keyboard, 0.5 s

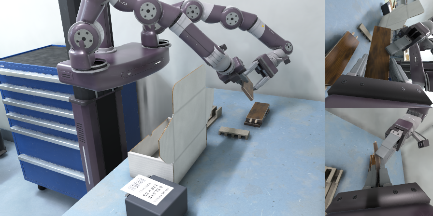R 303 397 1165, 62 60 51, 77 -61 -21, 11. L 345 413 1201, -73 44 -53, -59 -79 17, 62. Base. Camera 571, -2 40 92, 100 5 0

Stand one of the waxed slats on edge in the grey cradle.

R> x11 L> s1 z18
